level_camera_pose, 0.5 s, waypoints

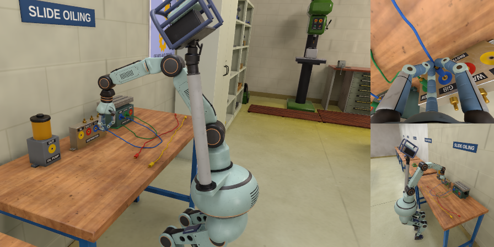R -401 494 1330, -9 100 3, -99 -9 -13, 2, tips 0 -5 146, 12 7 147, -8 2 148. Base. Camera 575, 2 32 95, 100 -5 0
R400623582491600503401491487002t500500500i500500500m500500500 B500500500

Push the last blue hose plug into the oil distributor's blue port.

R398625584490599504401490487000t500508496i488494494m515493491
